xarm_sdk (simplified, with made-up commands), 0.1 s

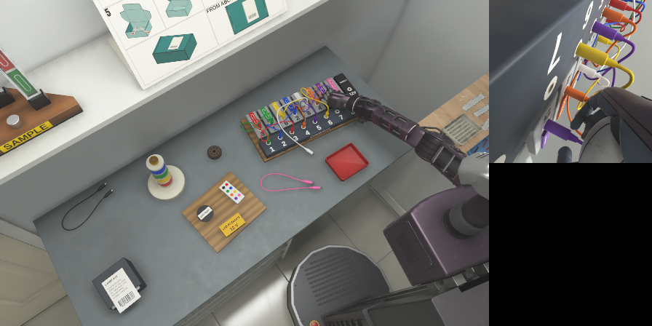R 710 -114 75, 92 -14 -38, 15 99 0, 13, tips 14 22 91, 14 58 91, 6 38 57, -9 35 50, -19 34 45. Base. Camera 11 481 1261, 40 -13 -91, -35 -94 -2
arm.set_servo_cartesian([709.7, -113.6, 74.7, -179.9, 67.9, 171.2])
arm.set_gripper_position(141)
arm.move_thumb(13.8, 21.6, 90.6)
arm.move_index(14.2, 57.5, 91.4)
arm.move_middle(5.7, 37.5, 56.9)
arm.move_ring(-8.7, 35.1, 49.8)
arm.move_little(-18.7, 34.3, 45.1)
base.move(0.0, 0.0, 0.0)

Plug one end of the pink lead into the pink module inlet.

arm.set_servo_cartesian([709.9, -113.4, 85.7, -180.0, 68.0, 171.1])
arm.set_gripper_position(128)
arm.move_thumb(14.3, 21.8, 90.6)
arm.move_index(13.9, 57.2, 91.1)
arm.move_middle(5.7, 37.3, 61.1)
arm.move_ring(-8.8, 33.7, 53.6)
arm.move_little(-18.1, 32.7, 47.7)
base.move(-0.3, 0.1, 0.0)
